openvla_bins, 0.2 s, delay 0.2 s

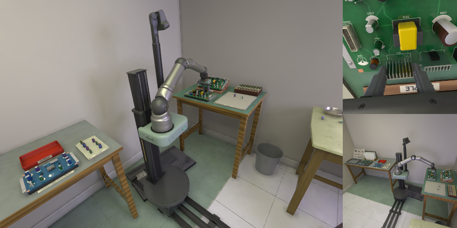R 359 -248 1573, 28 71 64, -74 -27 62, 43. Base. Camera 607, -8 -88 -47

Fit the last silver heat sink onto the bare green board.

129 131 130 130 130 127 76 128 128 128
